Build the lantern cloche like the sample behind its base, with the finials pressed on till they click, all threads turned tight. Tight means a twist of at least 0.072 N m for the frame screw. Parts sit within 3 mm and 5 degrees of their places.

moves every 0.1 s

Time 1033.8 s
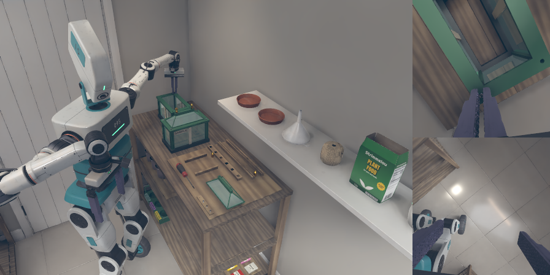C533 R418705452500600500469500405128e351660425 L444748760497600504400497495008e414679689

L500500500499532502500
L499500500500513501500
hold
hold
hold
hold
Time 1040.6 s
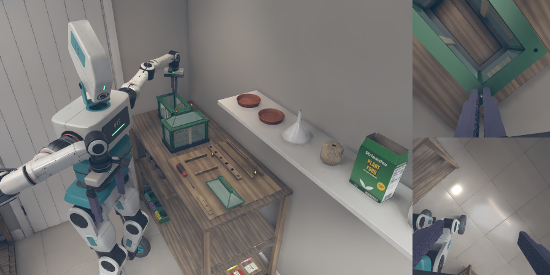C533 R418705452500600500469500405128e351660425 L444748760496600504401496510007e414679689

L500500500499513501500
hold
hold
hold
hold
hold
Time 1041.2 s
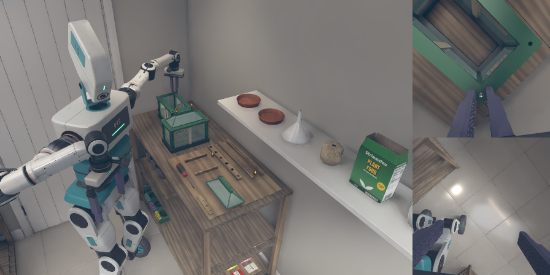C533 R418705452500600500469500405128e351660425 L444748760496600504401495515018e415679689

L500500500501477499500
L500500500502454498500
L499500500502445498500
L499500500502444497500
L500500500503445497500
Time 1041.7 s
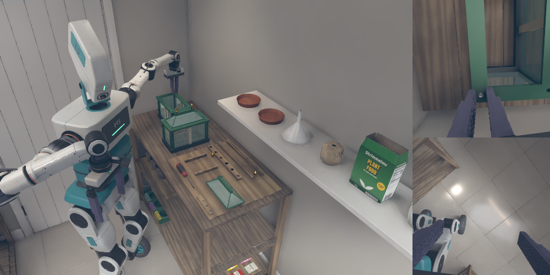C533 R418705452500600500469500405128e351660425 L443748760496600504424500435018e415679689

L500499500502445498500
L500500499502445497500
L500501499502445497500
L499500500502444497500e496501501
L501499500502444498500
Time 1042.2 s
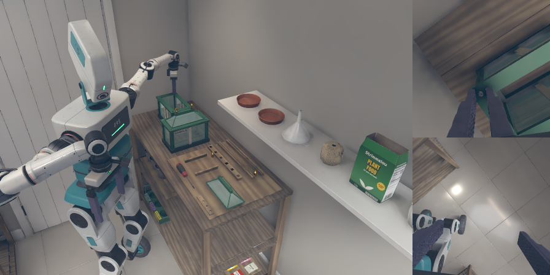C533 R418705452500600500469500405128e351660425 L443747760497600504519505402018e413678689

L501500499502445498500
L500500500502445498500
L499500500502444497500
L501500499502445497500
L500500500503445498500
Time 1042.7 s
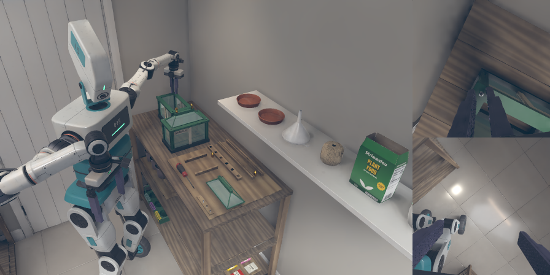C533 R418705452500600500469500405128e351660425 L443747759497600504594505467018e413678689

L500500500502444498500e498501500
L500500500502444497500
L501500500502445497500
L500500501502445498500
L501500500502445498500
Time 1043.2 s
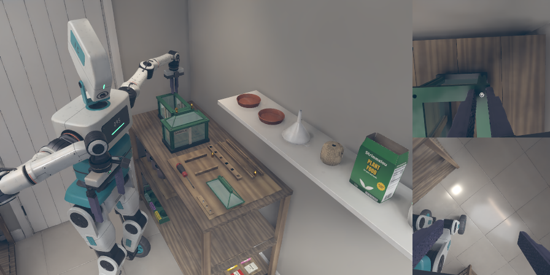C533 R418705452500600500469500405128e351659425 L444747760497600504575500566018e413677689

L501500500502445498500
L500500500502444498500
L500500500502444498500
L500500500502445497500e499501500
L500500500502446497500
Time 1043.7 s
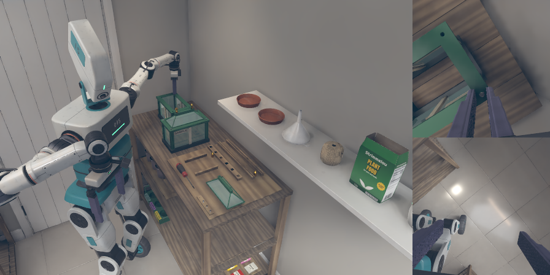C533 R418705452500600500469500405128e351660425 L444748760496600505480495598018e414677689

L499499500502451498482
L500499500501469499500
L500500500500487500500
L500501500500496500500
hold
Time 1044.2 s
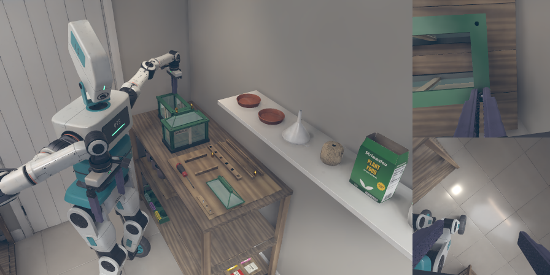C533 R418705451500600500469500405128e351660425 L444747760496600504444494582007e415677689

hold
hold
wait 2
L500501500499524501500
L500501500498547502500
L500501500498555503500
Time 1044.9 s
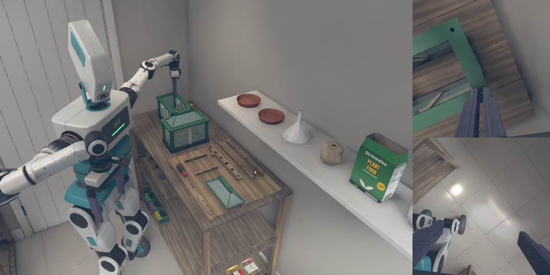C533 R418705452500600500469500405128e351660425 L444747760496600504485495599007e414677689

L500501500498555503500
L500501499498556502500
L500501499498556502500e493502502
L500501499498555503500
L500501500498555503500
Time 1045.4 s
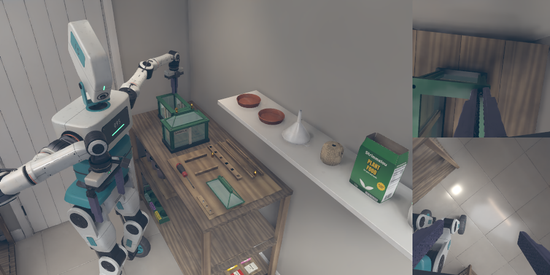C533 R418705452500600500469500405128e351660425 L444747760497600505579500562007e412677689

L499501500497555503500
L499501500497555503500
L500501500498556503500
L499501500498556503500
L499501500498555503500
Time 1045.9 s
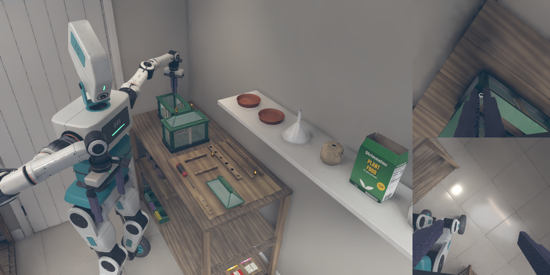C533 R418705452500600500469500405128e351660425 L443747760497600504593505463007e413678689

L499501500498555502500
L500501500498556502500
L500501500498556503500
L500501500498555503500
L500501500497555503500
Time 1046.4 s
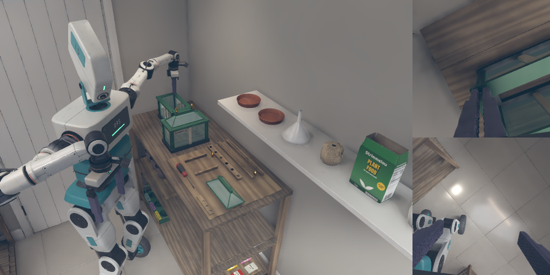C533 R418705452500600500469500405128e351660425 L443747760497600504514505401007e413677689

L500501500497555503500
L500501500498556503500
L500500500498556503500e499504501
L500500500498555503500
L500500500497555502500
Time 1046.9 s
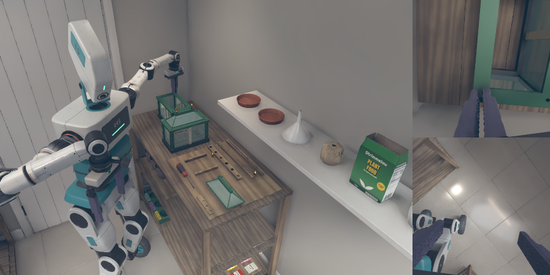C533 R418705452500600500469500405128e351660425 L444747760496600505421500439007e413679689

L499500500497555503500
L500500500498554503500
L500500500499550503511
L499500500499532502500
L499500500499513501500
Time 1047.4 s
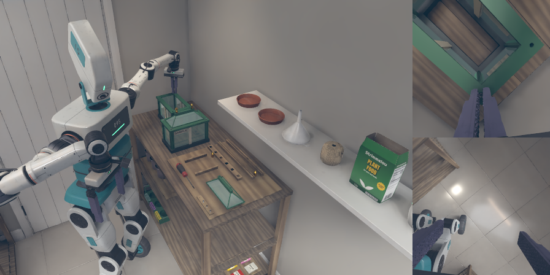C533 R418705452500600500469500405128e351660425 L444747760496600504401495515011e414679689

hold
hold
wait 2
L500500500501476499500
L500500500502451498500
L500500500503442497500
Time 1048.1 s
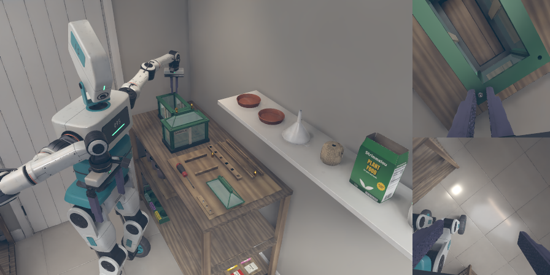C533 R418705452500600500469500405128e351660425 L443747760496600504402497480018e415679689

L500500500503442497500
L499500500502442497500
L500500500502442497500
L500500499502442497500e498503501
L500500500502442497500
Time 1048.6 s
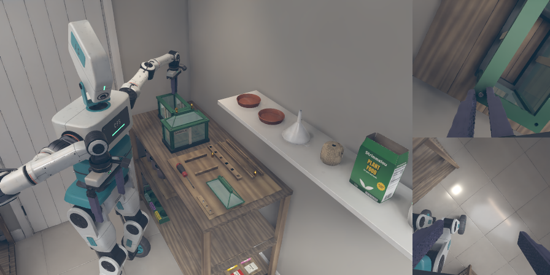C533 R418705452500600500469500405128e351661425 L443748760496600504473503404018e414679689

L500500500502442497500
L500500500502442497500
L500500500502442498500
L500500499502442498500
L501500499503442497500
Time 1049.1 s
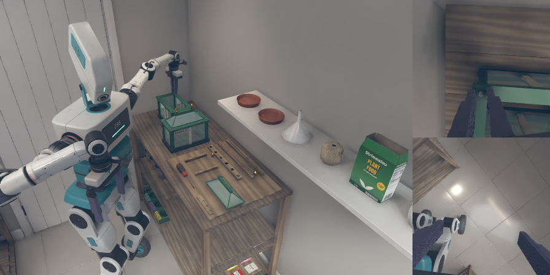C533 R418705452500600500469500405128e352661425 L444748759496600504574505433018e414678689

L500499500503442497500
L500500500502442497500e498502502
L501501500502442497500
L501501500502442497500
L499500501502442498500
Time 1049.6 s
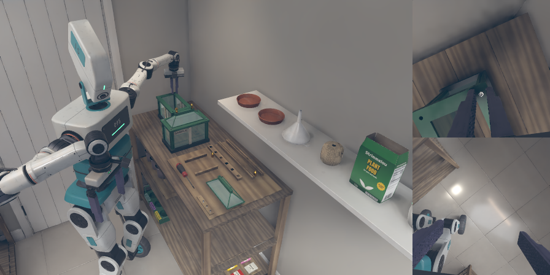C533 R418705452500600500469500405128e351660425 L444748759497600505594501535018e412677689

L500499501502442498500
L501500500502442498500
L501500500502442497500
L500500500502442497500
L499499500502443498500
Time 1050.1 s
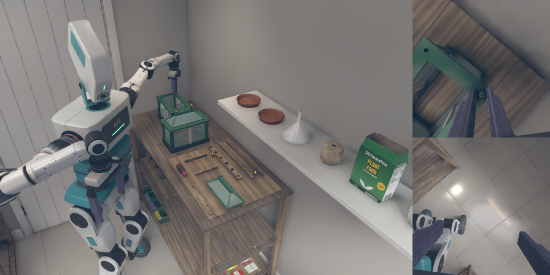C533 R418705452500600500469500405128e351660425 L444747760497600505511496599018e413677689

L500500500502448498482
L501500500501467498500
L500500500500486499500
hold
hold
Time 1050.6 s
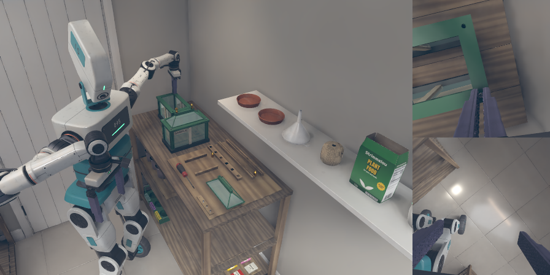C533 R418705452500600500469500405128e351660425 L444747760496600504459495591008e414677689

hold
hold
hold
L500500500500524501500
L500500499499549502500e495501502
Re500500500 L500500499498558503500
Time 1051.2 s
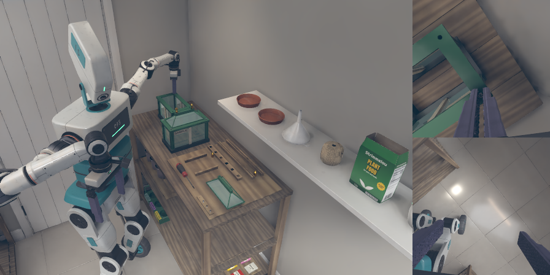C533 R418706452500600500469500405128e352661425 L444747760497600505506495600008e413677689

L500500500498558503500e499502502
L500501500498557503500
L500500499498557503500
L499500500498558503500
L499500500497558503500
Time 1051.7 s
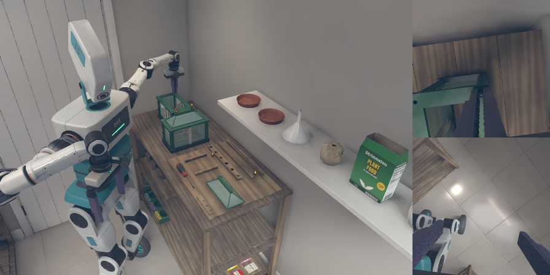C533 R418705452500600500469500405128e351660425 L444747760497600505591501541008e412677689

L499500499497558503500
L500500499498558503500
L500500500498558503500
L499500500497558503500
L499500499497558503500
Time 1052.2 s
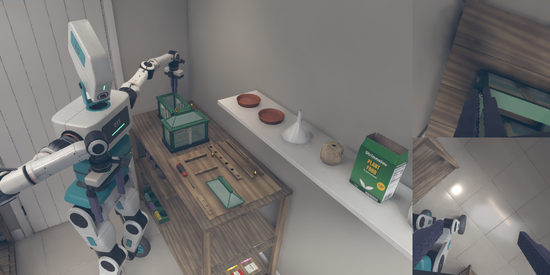C533 R418705452500600500469500405128e351660425 L444747760497600504578505438008e413678689

L500500499498558503500e498504501
L499500500498559503500
L499500500497559503500
L499500499497558503500
L499500500498558503500
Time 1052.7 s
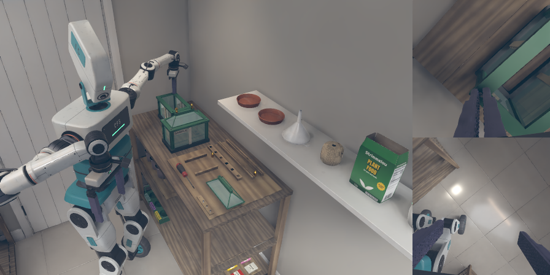C533 R418705452500600500469500405128e351660425 L443747760496600504479503402007e414679689

L500501500498558503500
L500501500498558503500
L500500500498558503500
L499500500497558503500
L499500500497558503500
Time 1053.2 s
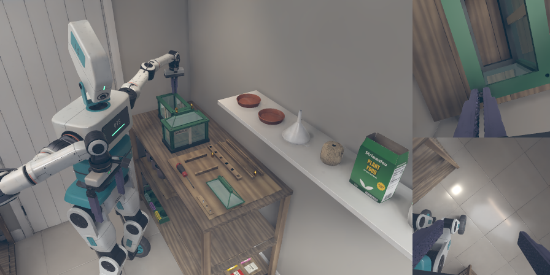C533 R418705452500600500469500405128e351660425 L444747760496600504404497474008e415679689

L500500499498554503500
L500500499499534502500
L500500499499513500500
hold
hold
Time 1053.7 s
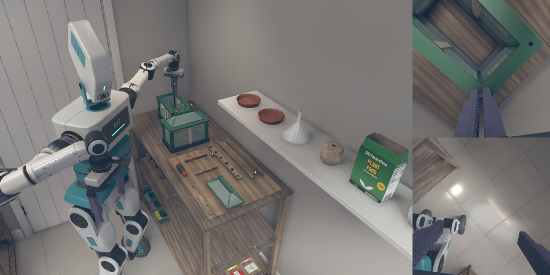C533 R418705452500600500469500405128e351660425 L444747760497600504401496515007e414679689

L500500500500499501518
L500499499
L500499499500500500500
hold
hold
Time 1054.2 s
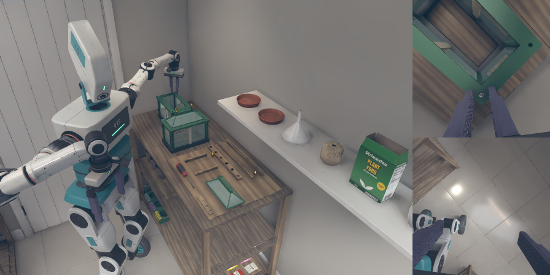C533 R418705452500600500469500405128e351660425 L444747760496600504401495515025e414678689

hold
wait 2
L500495500
L500490500
L500484498
L502480494500499500495e490492502
